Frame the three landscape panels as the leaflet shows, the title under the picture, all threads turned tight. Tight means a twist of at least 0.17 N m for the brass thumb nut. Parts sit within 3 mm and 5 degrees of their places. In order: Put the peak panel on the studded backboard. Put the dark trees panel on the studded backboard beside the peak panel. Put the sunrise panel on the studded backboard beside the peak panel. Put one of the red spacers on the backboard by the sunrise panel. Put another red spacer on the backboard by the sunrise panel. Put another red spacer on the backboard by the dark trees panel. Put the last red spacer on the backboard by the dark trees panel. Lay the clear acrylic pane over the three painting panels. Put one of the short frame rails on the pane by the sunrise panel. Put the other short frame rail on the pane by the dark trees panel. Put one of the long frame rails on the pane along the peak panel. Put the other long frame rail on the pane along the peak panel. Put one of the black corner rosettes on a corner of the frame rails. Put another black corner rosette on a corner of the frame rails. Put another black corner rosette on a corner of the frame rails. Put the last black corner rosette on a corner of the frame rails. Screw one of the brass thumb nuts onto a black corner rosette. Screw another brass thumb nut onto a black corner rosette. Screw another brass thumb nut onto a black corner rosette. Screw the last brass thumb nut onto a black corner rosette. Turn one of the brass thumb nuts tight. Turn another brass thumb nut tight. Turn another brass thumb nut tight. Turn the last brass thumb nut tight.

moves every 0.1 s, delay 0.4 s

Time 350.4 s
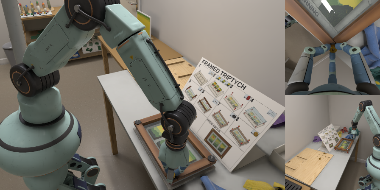C536 R524650345501600500560499420015t500486646i515508647m486508647e470526377

R501500500500555500500
R501500499500554500500i481492489
R501500499500554500500
R501500499500555500500
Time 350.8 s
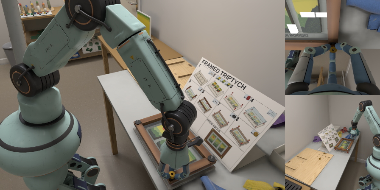C536 R524650345501600500481500402015t500486646i515508647m487508647e471526377

R501500499500555500500
R500500499500555500500
R500500499500551499500
R500500499500532499500
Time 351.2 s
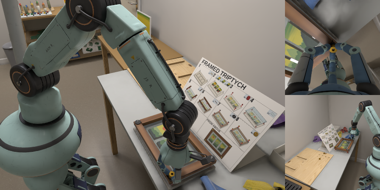C536 R524650345501600500415500448015t500486646i515508647m487508647e471527377

R500500499500511500500
hold
R500500500
Rt500509495i485494493m514494493
